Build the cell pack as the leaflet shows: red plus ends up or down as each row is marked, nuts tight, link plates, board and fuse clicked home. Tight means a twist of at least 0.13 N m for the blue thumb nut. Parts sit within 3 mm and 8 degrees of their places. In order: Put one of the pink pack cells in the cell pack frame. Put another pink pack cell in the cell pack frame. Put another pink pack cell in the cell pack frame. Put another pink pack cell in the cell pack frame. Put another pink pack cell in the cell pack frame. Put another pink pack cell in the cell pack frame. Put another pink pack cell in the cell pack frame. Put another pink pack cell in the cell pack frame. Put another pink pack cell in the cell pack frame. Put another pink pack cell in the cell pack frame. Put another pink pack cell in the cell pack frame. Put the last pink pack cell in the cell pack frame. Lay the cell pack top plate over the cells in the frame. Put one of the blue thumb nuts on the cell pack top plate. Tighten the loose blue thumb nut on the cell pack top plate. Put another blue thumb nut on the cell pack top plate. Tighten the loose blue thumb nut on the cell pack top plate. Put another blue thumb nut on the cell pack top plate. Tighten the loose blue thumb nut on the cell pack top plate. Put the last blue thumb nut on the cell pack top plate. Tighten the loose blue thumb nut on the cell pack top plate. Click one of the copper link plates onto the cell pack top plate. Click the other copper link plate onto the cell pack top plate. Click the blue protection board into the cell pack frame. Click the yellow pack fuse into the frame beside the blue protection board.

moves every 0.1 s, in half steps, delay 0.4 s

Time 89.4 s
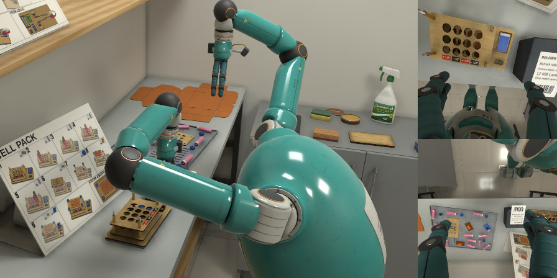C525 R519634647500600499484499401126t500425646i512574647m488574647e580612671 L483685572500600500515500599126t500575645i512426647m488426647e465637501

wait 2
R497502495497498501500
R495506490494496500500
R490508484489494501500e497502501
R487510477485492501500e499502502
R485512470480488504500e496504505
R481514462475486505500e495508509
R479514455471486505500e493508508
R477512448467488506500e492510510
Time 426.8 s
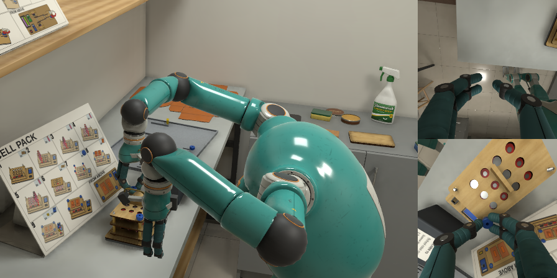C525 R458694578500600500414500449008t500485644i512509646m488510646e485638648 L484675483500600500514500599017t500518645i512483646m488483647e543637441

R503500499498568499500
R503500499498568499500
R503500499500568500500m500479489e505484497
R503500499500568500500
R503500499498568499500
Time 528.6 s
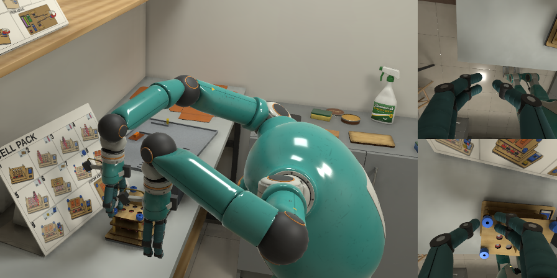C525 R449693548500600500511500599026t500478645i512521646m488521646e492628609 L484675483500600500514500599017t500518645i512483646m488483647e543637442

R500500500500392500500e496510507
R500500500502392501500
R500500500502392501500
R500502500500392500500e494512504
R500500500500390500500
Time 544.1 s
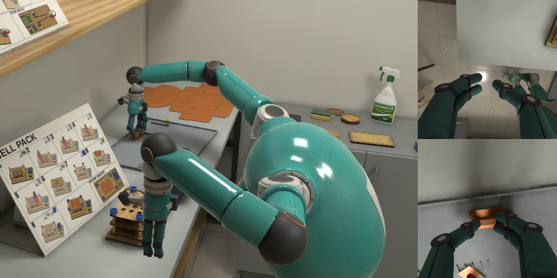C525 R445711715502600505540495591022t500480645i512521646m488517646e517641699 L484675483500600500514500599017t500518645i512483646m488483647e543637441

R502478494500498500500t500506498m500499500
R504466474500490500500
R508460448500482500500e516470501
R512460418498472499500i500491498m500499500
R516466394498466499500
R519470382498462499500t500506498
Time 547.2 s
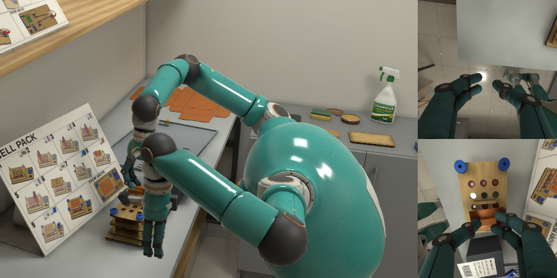C525 R465686568495600502405495530018t500481645i512521647m488513645e492620637 L484675482500600500514500599017t500518645i512483646m488483647e543637442

hold
R501500503
R503502505500502500500
R503506505
R503512505500502500500
R501516503
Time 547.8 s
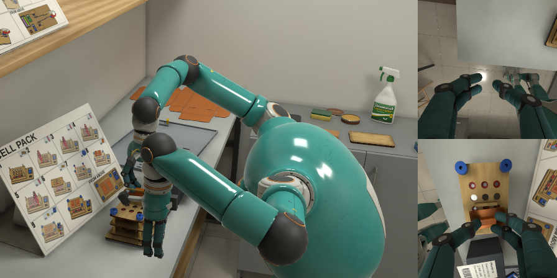C525 R465687567496600501405496530018t500481645i512521647m488513645e491621637 L484675483500600500514500599017t500518645i512483646m488483647e543637441

R500516500
R499514497
R499510496
R499512497
R500514500e501498498
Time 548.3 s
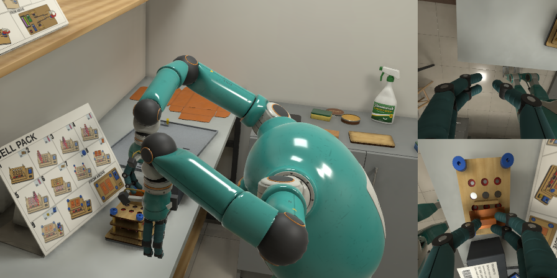C525 R466690568496600501405496531018t500481645i512521647m488513645e491621638 L484675483500600500514500599017t500518645i512483646m488483647e543637441

R500518500
R498524499t500506499i500488497m500499500
R497528501t500507499i500490498
R497530501
hold
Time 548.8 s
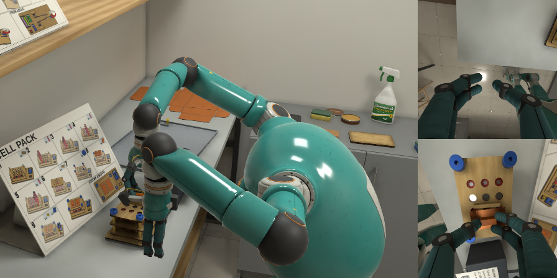C525 R466692568495600500405495531018t500482645i512521647m488513645e491622638 L484675483500600500514500599017t500518645i512483646m488483647e543637441

R496528501
R495520503
R496512501
R496506501
R497500501
R497500501
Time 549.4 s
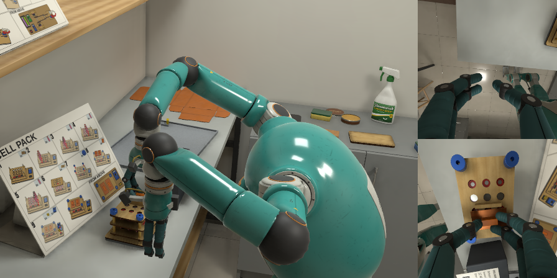C525 R466692567496600500405496531017t500484644i512523647m488512645e490622638 L485675483500600500514500599017t500518645i512483646m488483647e543637442

Rt500506498i500491498m500501500
Rt500504498i500492498m500502500
Rt500503499i500493498m500503501
Ri500494498
Rt500504498i500493498m500501500
Rt500506498i500492498
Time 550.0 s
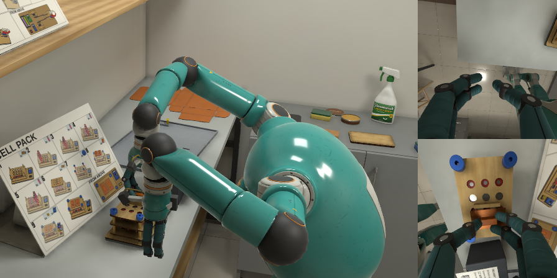C525 R466692568496600501405496531017t500483645i512522648m488512645e491622638 L484675483500600500514500599017t500518645i512483646m488483647e543637441

R500504500m500499500
R500506500t500508498i500491498m500498500
Rt500508497i500490497m500497499
R499508502
R497508501t500506498m500499500
hold
R498508499
hold
R500508500
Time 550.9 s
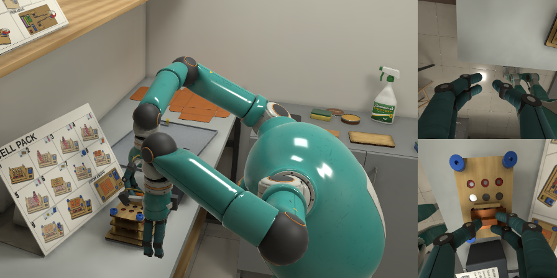C525 R466692568495600501405496531017t500483644i512522647m488512645e491622638 L484675483500600500514500599017t500518645i512483646m488483647e543637441

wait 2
R499508502
R499510502
R498514499
R498520499
R497528501
R497530501
R497534501
hold
R496532501
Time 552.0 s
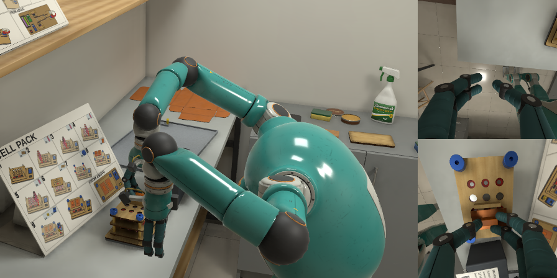C525 R466692567495600500405496531017t500484644i512523647m488512645e490622638 L485675483500600500514500599017t500518645i512483646m488483647e543637442

R496522501
R496512501
R497504501
R497500501
hold
R500500500t500507498
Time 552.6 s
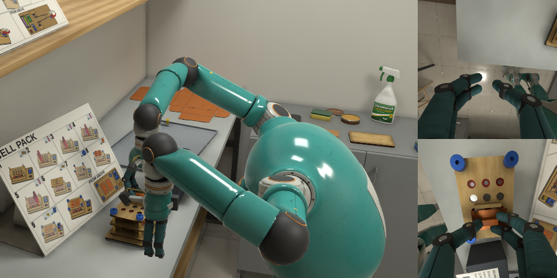C525 R466692567496600500405496531017t500484643i512523647m488512645e490623638 L485675483500600500514500599017t500518645i512483646m488483647e543637442

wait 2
R498502499
R498506499
R499506502t500505498i500491498m500501500
R499508502
hold
R497506501
Rt500507498i500489497m500499500
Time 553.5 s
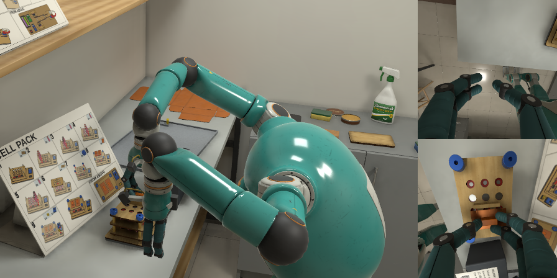C525 R465692568495600501405495531017t500483644i512522647m488512645e490623638 L484675483500600500514500599017t500518645i512483646m488483647e543637442

R496506499
R499506497
R501508498
R503506499
R502506501
hold
R501506503
Rt500505498i500490497m500501500
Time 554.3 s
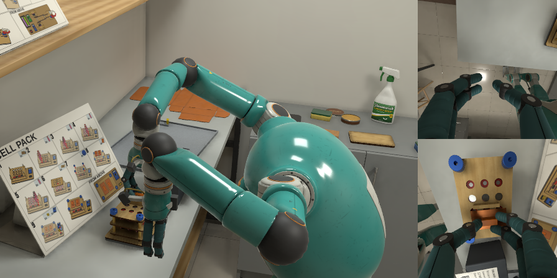C525 R465692567495600501405495531017t500483644i512522647m488512645e490623638 L484675483500600500514500599017t500518645i512483646m488483647e543637442

R499508502
R499512502
R500516500t500506498i500489497e499502497
R500524500m500499499e497506497
R499530502m500499500e496508499
R497534501i500488497m500498499
R497536501
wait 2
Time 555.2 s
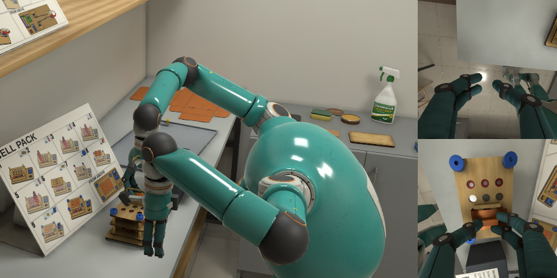C525 R466692567495600500405495531017t500484643i512523647m488513645e490622638 L484675483500600500514500599017t500518645i512483646m488483647e543637442

R497524501
R497512501
R497504501
R497498501
Ri500489498
Rt500507498m500501501
hold
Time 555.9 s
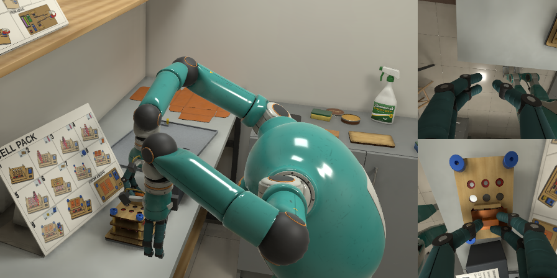C525 R466693567495600500405495531016t500484643i512523647m488512644e490622638 L484675483500600500514500599017t500518645i512483646m488483647e543637441

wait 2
R500498500
R501496498
R501496496t500505498i500490497m500501500
R502498492
R501500492
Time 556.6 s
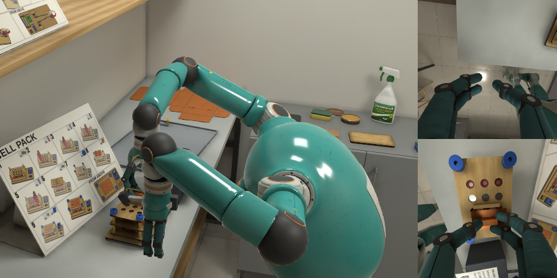C525 R465692568495600501405495531016t500484644i512523647m488512645e490622638 L484675483500600500514500599017t500518645i512483646m488483647e543637441

R499504496
R501506498t500506498
R500506500
Rt500507498
hold
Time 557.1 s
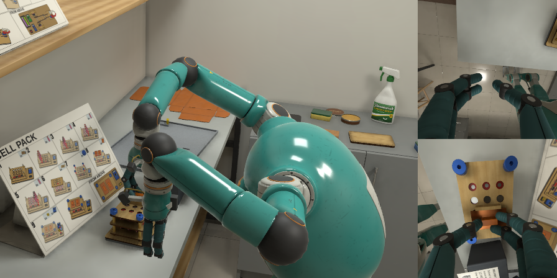C525 R466692566496600501405495531017t500483644i512523647m488512645e491622636 L484675483500600500514500599017t500518645i512483646m488483647e543637441

hold
R500504500
R500508500
R500514500t500505498i500491498
R498520499m500501501
R498524499
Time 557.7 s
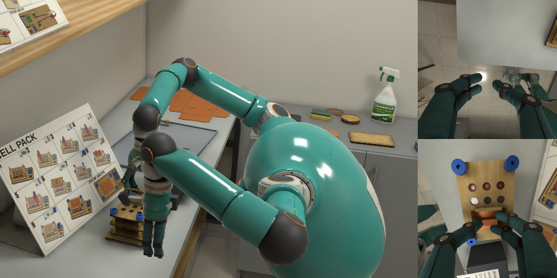C525 R466692566496600501405495531017t500484645i512523647m488512645e490622636 L484675483500600500514500599017t500518645i512483646m488483647e543637441

R498526499t500506498i500490498
R497526501501498498500i500488497m500499499
R497524501
R497514501
R497506501
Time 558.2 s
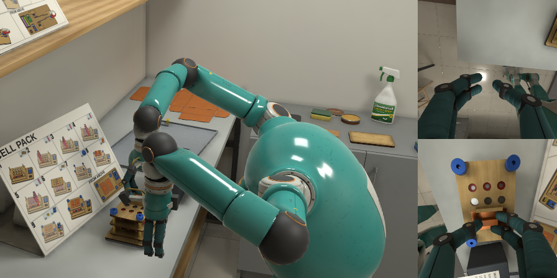C525 R466693566495600500405495531017t500484644i512523647m488513645e490623636 L485675483500600500514500599017t500518645i512483646m488483647e543637442

R498498499
R500494500
R500494500i500490498
R500494500
Ri500490497
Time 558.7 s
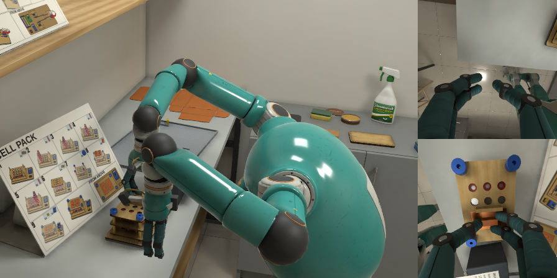C525 R466693566496600500405496531017t500483644i512522647m488512645e490623636 L484675483500600500514500599017t500518645i512483646m488483647e543637441

hold
Rt500507498m500501501
Rt500506498i500491497
R500500500
hold
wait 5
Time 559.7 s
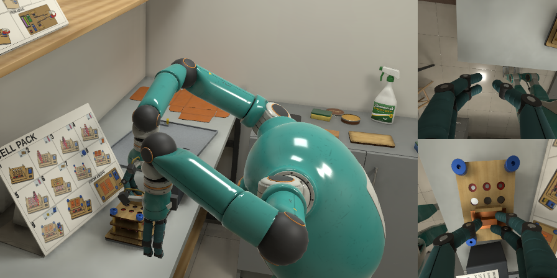C525 R466693566496600501405496531017t500483645i512522648m488512645e490623636 L484675483500600500514500599017t500518645i512483646m488483647e543637441

hold
Ri500492498m500501500
R500498500t500503499i500496499
R500496500t500499500i500501500m500501500
Rt500498500i500502500m500502500
Rt500497500i500503500m500503500
Rt500496500i500503500m500505501
Rt500494500i500504499m500510501
Ri500501499m500512501
Rm500512501
Rt500498500i500499499m500507500
Rm500501500
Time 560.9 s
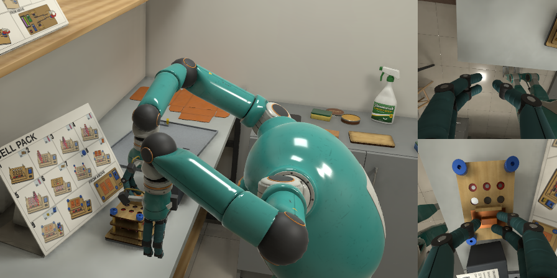C525 R466692566496600501405496531023t500479645i512525648m488515645e490623636 L484675483500600500514500599017t500518645i512483646m488483647e543637442

R500500500
hold
R500494500
R499486502
R501476517
R504472539500496500500
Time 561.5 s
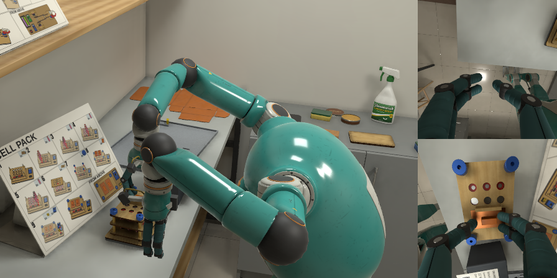C525 R466692566496600501405496531035t500474645i512525646m488526646e490623636 L484675483500600500514500599017t500518645i512483646m488483647e543637441

R507476568500492500500
R509488595500488500500e520492593
R509496614500486500500e529498610
R511500621500486500500e537504613
R511500621502486501500e543512608
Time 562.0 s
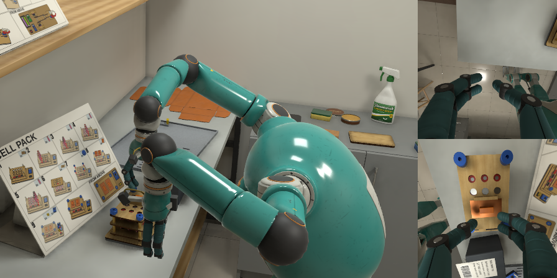C525 R466687572496600500404496529035t500474645i512525646m488526646e491621641 L484675482500600500514500599017t500518645i512483646m488483647e543637441

R510500619503484499500e549514602
R510502619503484499500e556518598
R511500621502486501500e565520592
R511502621501486498500e570524588
R511500621501486498500e575524579
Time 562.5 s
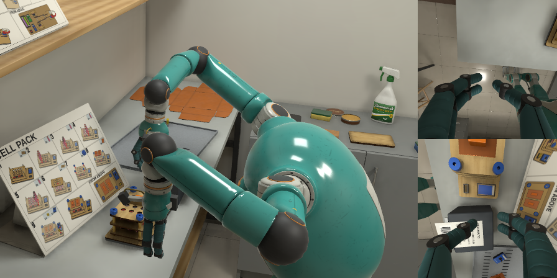C525 R469686603495600500401495516035t500474645i512525646m488526646e500621669 L484675483500600500514500599017t500518645i512483646m488483647e543637441

R510504619502486501500e578526570
R510512619502486501500e576528558
R510514619503486499500
R510516619502486501500
R509520621502486501500
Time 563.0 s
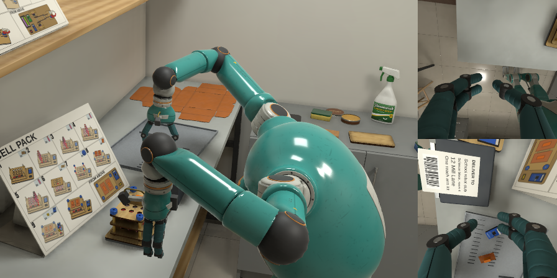C525 R472686636495600499400495502035t500474645i512525646m488526646e519627694 L484675483500600500514500599017t500518645i512483646m488483647e543637441

R510518619502486501500
R508520610502486501500
R508524599502486501500
R506530573502490501500
R503536543
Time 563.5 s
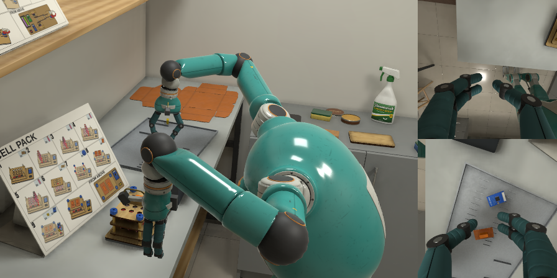C525 R476691669495600499401495489035t500474645i512525646m488526646e540635708 L484675483500600500514500599017t500518645i512483646m488483647e543637441

R500534519
R500526506
R500514500500498500500
R501506498
hold
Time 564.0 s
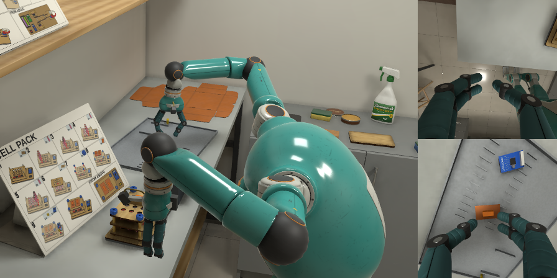C525 R478699689495600499402495480035t500474645i512525646m488526646e552639712 L484675483500600500514500599017t500518645i512483646m488483647e543637442

hold
hold
R498506499
R497514497
R495526496
R495532496
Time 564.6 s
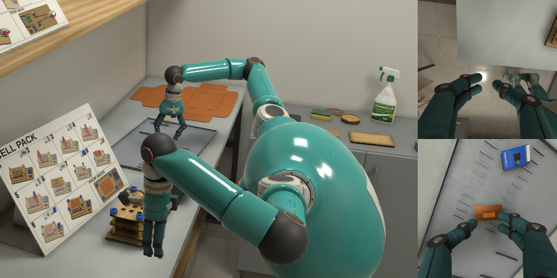C525 R478701689495600499402495480035t500474645i512525646m488526646e552640712 L484675483500600500514500599017t500518645i512483646m488483647e543637441

R497532497
R499528497
R500520500
R500512500
R500506500
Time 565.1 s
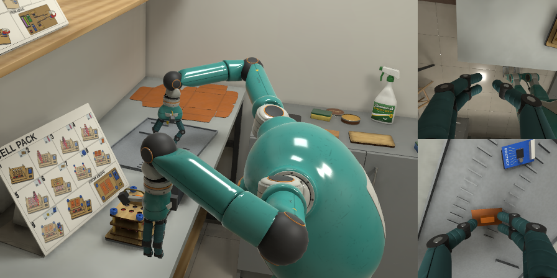C525 R477707688495600499402495480035t500474645i512525646m488526646e550640712 L484675483500600500514500599017t500518645i512483646m488483647e543637441

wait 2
Rt500504500i500496500m500496500
hold
Ri500496500
Rt500504500i500496500m500496500
Rt500504500i500496500m500501500
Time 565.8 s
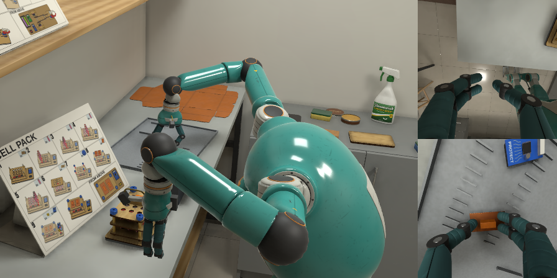C525 R477711688495600499402495480034t500474645i512525646m488526646e550641712 L484675483500600500514500599017t500518645i512483646m488483647e543637441

Ri500496500
Rt500501500i500499500m500499500
Rt500503499i500498499m500495499
Rt500506498i500497499m500493499
Rt500507497i500496498m500493498
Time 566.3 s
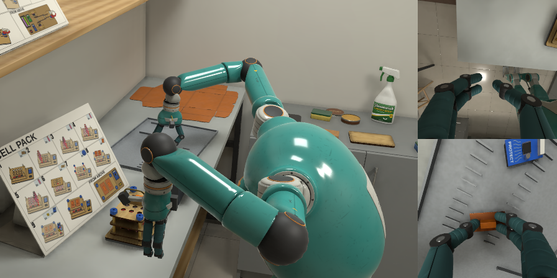C525 R477711688495600499402495480026t500479645i512520646m488522646e549641712 L484675483500600500514500599017t500518645i512483646m488483647e543637441

Rt500508498i500496499m500493499
Rt500507498m500492498
hold
Ri500498500m500491498
hold
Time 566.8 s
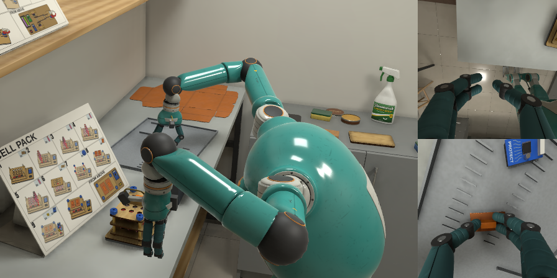C525 R477711688495600499402495480021t500481645i512516645m488522646e549641712 L484675483500600500514500599017t500518645i512483646m488483647e543637441

R500494500
R500486500
R497472489
R497458470500504500500
R496450442501506498500
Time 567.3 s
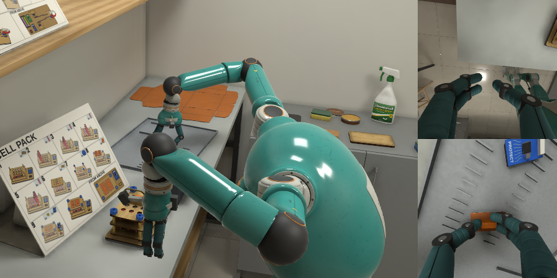C525 R477711688495600499402495480018t500482645i512512645m488522647e550641712 L484675483500600500514500599017t500518645i512483646m488483647e543637441

R491450417501508498500e458482486
R490452402500512500500e449478481
R488452393500512500500e441472475
R491454392500512500500m500490497
R489452391498512499500
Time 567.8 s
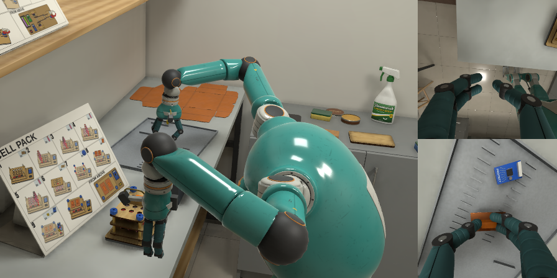C525 R476701679496600499402495483018t500482645i512512645m488522647e547639711 L484675483500600500514500599017t500518645i512483646m488483647e543637441

R489458391498512499500
R489466391498512499500
R488476387500514500500e428466437
R487488384500514500500e429466428
R487496384498512499500e430474423
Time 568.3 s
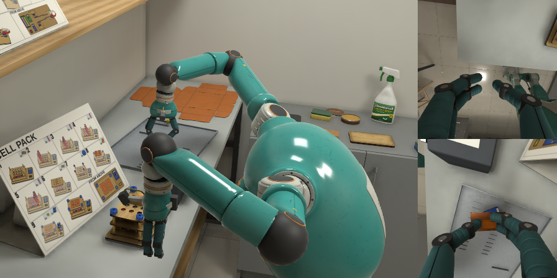C525 R472688650495600500400495494018t500482645i512512645m488522647e531632703 L484675483500600500514500599017t500518645i512483646m488483647e543637441

R488498382498512499500e434478418
R488500382498512499500e439482411
R488500382499512502500e445484404
R488500382500512500500e451488400
R488498382498512499500e458490396
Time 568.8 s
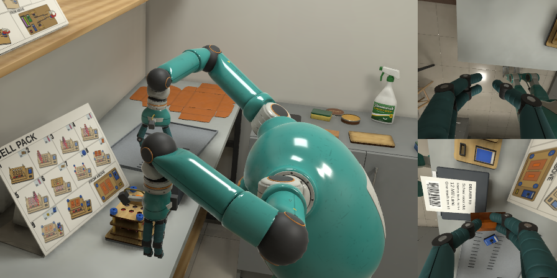C525 R468684619496600501400496506018t500482645i512512645m488522647e511624685 L484675483500600500514500599017t500518645i512483646m488483647e543637441

R487500384497512501500e467494395
R488500382499512502500e473500390
R487500384499512502500e480504386
R487500384497512501500e488506387
R490506402498510499500e494512401
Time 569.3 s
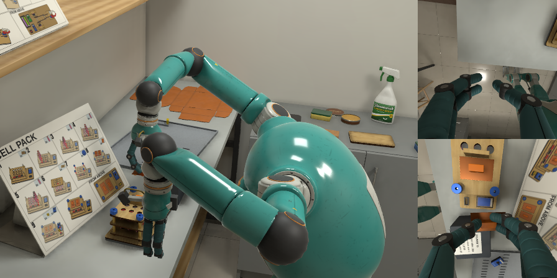C525 R465684587496600501402496518018t500482645i512512645m488522647e496620658 L484675483500600500514500599017t500518645i512483646m488483647e543637441

R492508426499508502500
R494514454499504502500
R496512480
R499510496
hold
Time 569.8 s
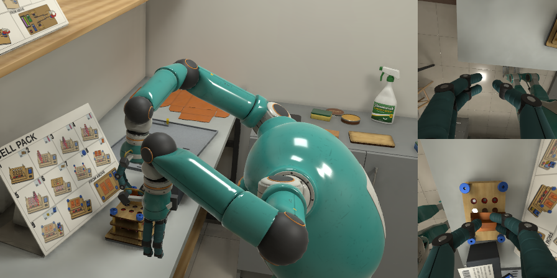C525 R461685557496600502404496528018t500482645i512512645m488522647e491621628 L484675482500600500514500599017t500518645i512483646m488483647e543637441

hold
hold
hold
hold
R500502500
R501506498500498500500
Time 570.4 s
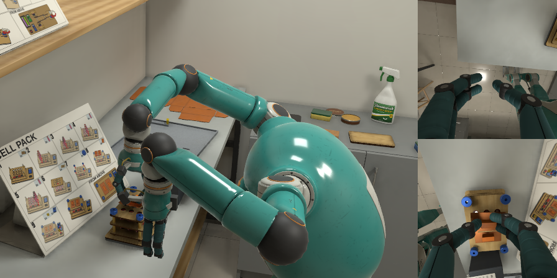C525 R461687553496600501405495529018t500482645i512512645m488522647e491624622 L484675483500600500514500599017t500518645i512483646m488483647e543637442

R503512497
R503518499500498500500
R502518501
R501514503
R499514504
R499516502
R500516500
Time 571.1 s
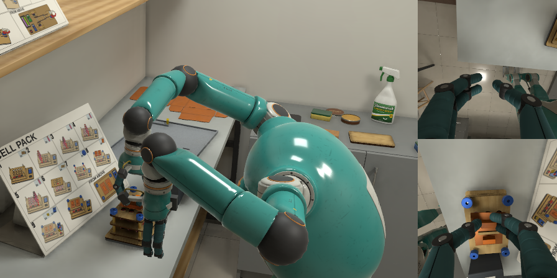C525 R461690553495600501404495528018t500482645i512512645m488522647e490625622 L484675483500600500514500599017t500518645i512483646m488483647e543637441

R500518500
R500522500
R500524500t500505499
R497522501t500506499m500491498
R497520501
